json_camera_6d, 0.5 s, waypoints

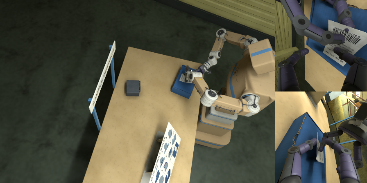R 465 -113 1879, -75 66 -10, -42 -59 -69, 17, tips 0 -17 145, 0 16 146. L 415 -155 1903, 6 -16 99, -5 99 16, 64, tips 0 40 141, 0 -40 141. Base. Camera 2525, 6 -45 -89
{"right": {"position": [0.465, -0.113, 1.879], "rotation": [0.512, 0.473, -0.717, -0.422, -0.589, -0.689], "gripper": 0.017, "thumb": [0.000, -0.017, 0.145], "index": [0.000, 0.016, 0.146]}, "left": {"position": [0.415, -0.155, 1.903], "rotation": [0.997, 0.059, -0.055, -0.050, 0.986, 0.158], "gripper": 0.064, "thumb": [0.000, 0.040, 0.141], "index": [0.000, -0.040, 0.141]}, "base": [0.000, 0.000, 0.000]}

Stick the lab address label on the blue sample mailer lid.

{"right": {"position": [0.465, -0.113, 1.879], "rotation": [0.512, 0.473, -0.717, -0.422, -0.588, -0.690], "gripper": 0.025, "thumb": [0.000, -0.023, 0.146], "index": [0.000, 0.018, 0.147]}, "left": {"position": [0.414, -0.149, 1.915], "rotation": [0.997, 0.059, -0.054, -0.050, 0.986, 0.157], "gripper": 0.064, "thumb": [0.000, 0.041, 0.141], "index": [0.000, -0.040, 0.142]}, "base": [0.000, 0.000, 0.000]}
